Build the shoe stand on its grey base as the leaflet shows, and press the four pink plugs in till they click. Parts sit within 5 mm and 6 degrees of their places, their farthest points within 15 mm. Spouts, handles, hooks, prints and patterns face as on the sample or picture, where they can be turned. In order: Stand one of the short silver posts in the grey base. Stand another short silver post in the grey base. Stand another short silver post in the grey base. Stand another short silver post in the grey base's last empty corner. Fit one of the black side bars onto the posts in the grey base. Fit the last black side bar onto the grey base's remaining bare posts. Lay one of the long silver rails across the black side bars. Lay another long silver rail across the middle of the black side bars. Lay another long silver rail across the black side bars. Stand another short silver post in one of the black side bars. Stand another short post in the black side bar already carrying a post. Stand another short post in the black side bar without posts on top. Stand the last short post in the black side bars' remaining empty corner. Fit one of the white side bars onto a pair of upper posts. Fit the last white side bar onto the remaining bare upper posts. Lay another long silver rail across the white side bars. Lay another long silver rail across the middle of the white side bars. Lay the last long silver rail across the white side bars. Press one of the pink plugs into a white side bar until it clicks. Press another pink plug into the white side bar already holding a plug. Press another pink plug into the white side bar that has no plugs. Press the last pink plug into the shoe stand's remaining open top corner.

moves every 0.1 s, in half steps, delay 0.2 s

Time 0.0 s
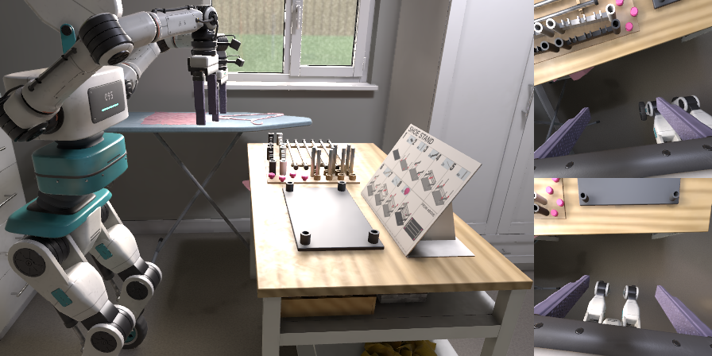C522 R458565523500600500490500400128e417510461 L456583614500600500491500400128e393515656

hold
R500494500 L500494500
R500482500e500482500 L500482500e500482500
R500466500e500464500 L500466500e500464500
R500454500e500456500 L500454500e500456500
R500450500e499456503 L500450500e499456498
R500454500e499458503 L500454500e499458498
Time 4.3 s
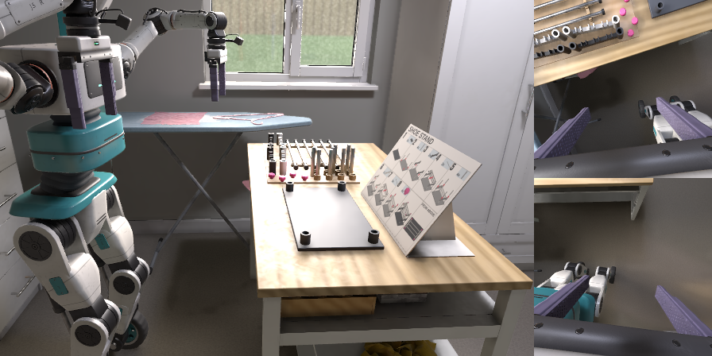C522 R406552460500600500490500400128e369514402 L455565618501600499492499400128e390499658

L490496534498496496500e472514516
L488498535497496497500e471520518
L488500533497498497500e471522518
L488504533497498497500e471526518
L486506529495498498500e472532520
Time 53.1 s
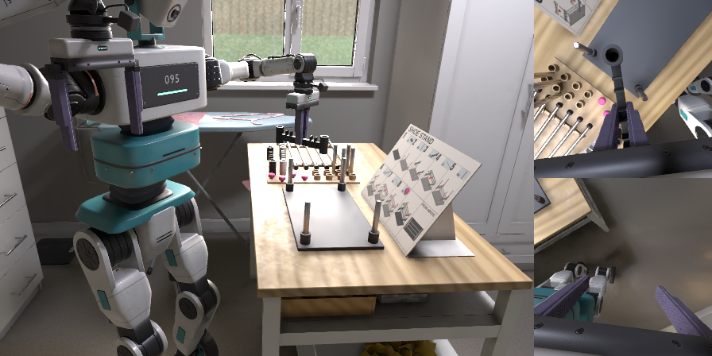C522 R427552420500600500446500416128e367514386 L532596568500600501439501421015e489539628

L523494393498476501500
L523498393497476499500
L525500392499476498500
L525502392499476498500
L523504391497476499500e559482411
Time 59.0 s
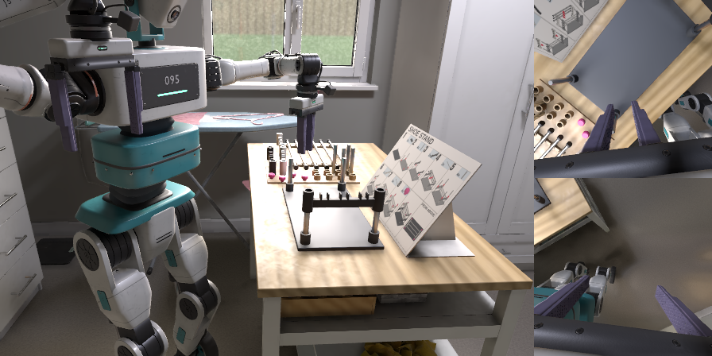C522 R427552420500600500446500416128e367514386 L530595551501600500436501423034e498537622

L470508601503530501500
L471514598503530501500
L473522598500530500500
L473528598500530500500e392520521
L471530598503530501500e402520510
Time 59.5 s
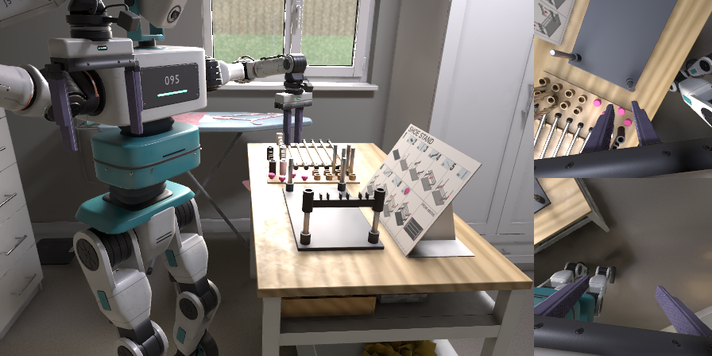C522 R427552420500600500446500416128e367514386 L522598579501600500417501445034e468543634

L470530596503530501500e412512501
L472532596502530499500e414508496
L472532596500528500500e423506492
L472532596500528500500e437506489
L473532593503528501500
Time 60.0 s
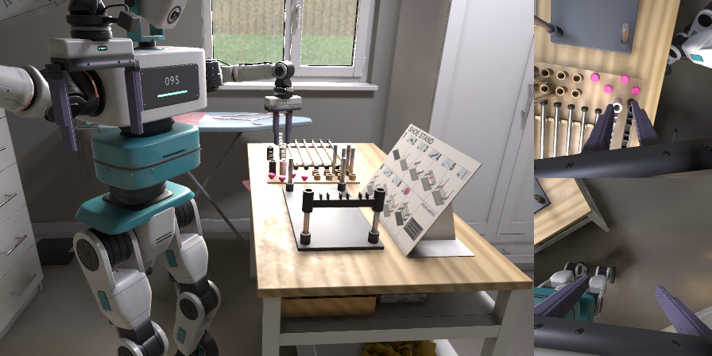C522 R427552420500600500446500416128e367514386 L514607606501600499405500470034e443547635

L474530589503528501500
L479522571502522499500
L486516549502516499500
L494508526
L499502507
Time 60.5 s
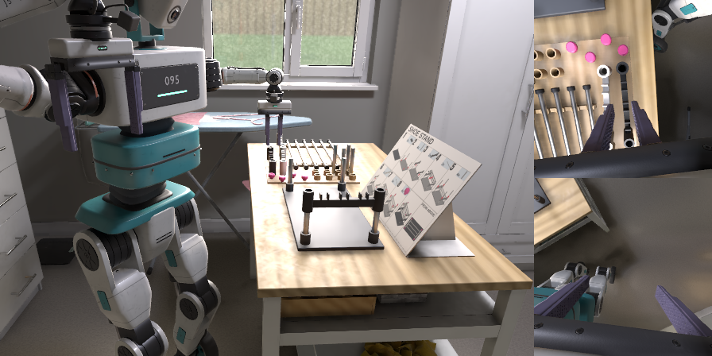C522 R427552420500600500446500416128e367514386 L507614629500600499400500493034e432547633

L500500500
L500500500500500500500
hold
L499504498
L499524498e499512498
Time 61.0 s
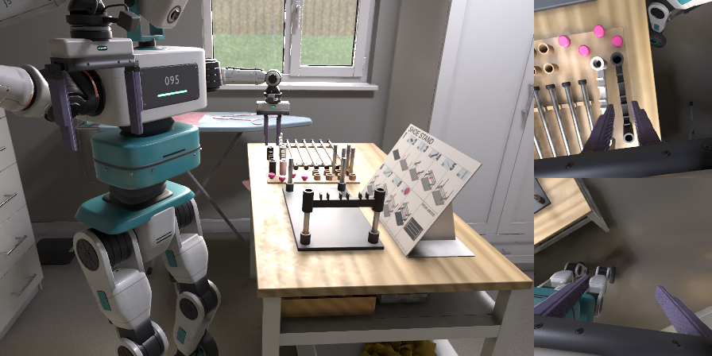C522 R427552420500600500446500416128e367514386 L507615631500600500400500495034e432546633

L499548498e501520497
L499568498e502512499
L500576500e510490504
L500562500e516480507
L500544500500502500466e516478507
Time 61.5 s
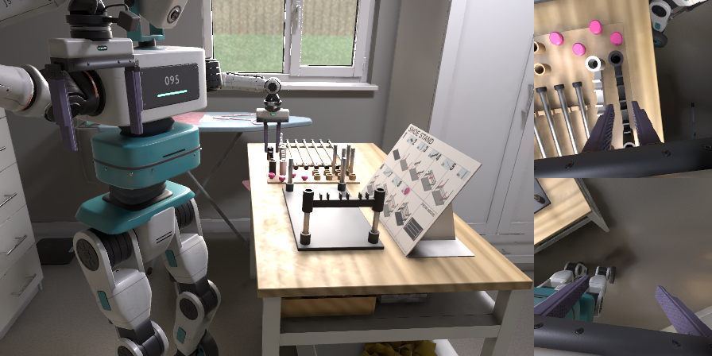C522 R427552420500600500446500416128e367514386 L507627631500600500400500495034e433548633

L500524500e513478505
Le506478504
hold
hold
hold
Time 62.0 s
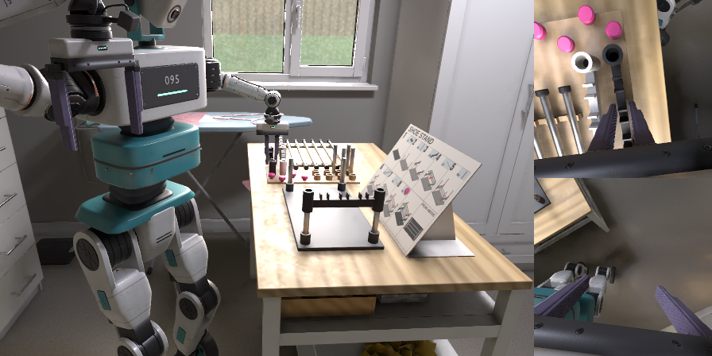C522 R427552420500600500446500416128e367514386 L507636631500600500400500496015e436543634

L500500500
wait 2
L500474500
L503446497
L510428481500508500500e494478500
L520420464500520500500e508482503
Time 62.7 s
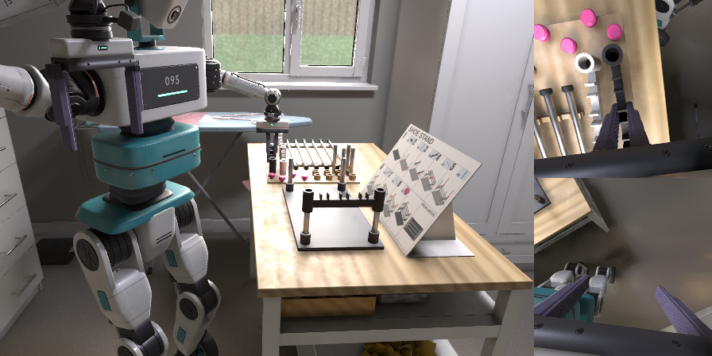C522 R427552420500600500446500416128e367514386 L507630630500600500400500496015e435541634

L529422449500528500500e522486506
L537428437500532500500e539488510
Re498498501 L539432432500536500500e551490509
L538434430498536501500e559492506
Re498500501 L537434433498536501500e562496505
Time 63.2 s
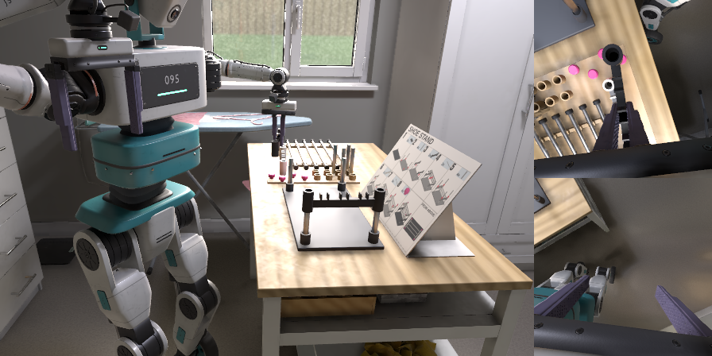C522 R427552420500600500446500416128e367514386 L515609616500600501403500523015e443536635

L538434435500536500500e570498502
L538436435500534500500
L537438437498532501500
L527450450498526501500
L519464466500518500500
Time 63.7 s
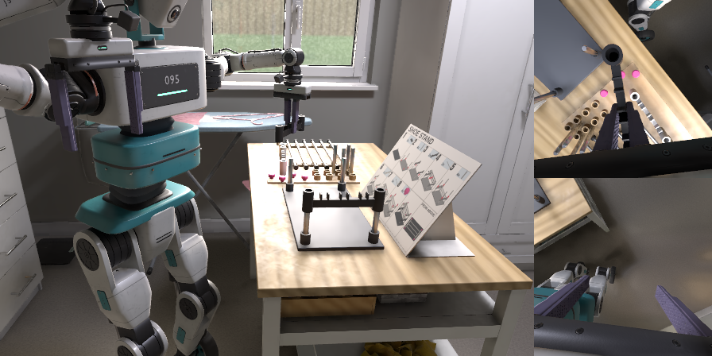C522 R427552420500600500446500416128e367514386 L525590597500600500416500554015e462535636

L510482483500510500500
hold
hold
hold
hold
